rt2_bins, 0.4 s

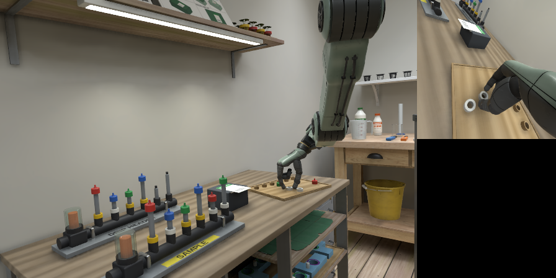R 314 -555 29, 1 9 -100, 95 32 4, 14, tips 19 34 149, 21 81 150, 8 52 89, -14 48 80. Base. Camera 102 762 378, 40 -91 -10, -92 -40 -6

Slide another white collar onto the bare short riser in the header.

0 128 128 128 128 128 128 255 128 132 127 128 125 128 128 128 128 128 128 128 128 128 128
